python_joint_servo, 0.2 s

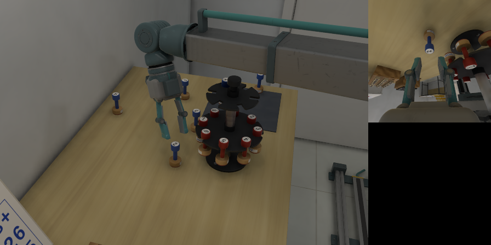R joints 16 85 167 167 12 -107 30, 741 -155 104, -30 30 -91, -71 -71 0, 36. Torso joints 715. Base. Camera 526 562 664, 21 -79 -58, -96 -27 1
arm.servo_j([0.285, 1.481, 0.167, 0.167, 0.211, -1.863, 0.522])
arm.gripper.move(0.036)
torso.move(0.715)
base.move(0.000, 0.000, 0.000)

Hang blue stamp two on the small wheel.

arm.servo_j([0.285, 1.475, 0.168, 0.168, 0.212, -1.857, 0.521])
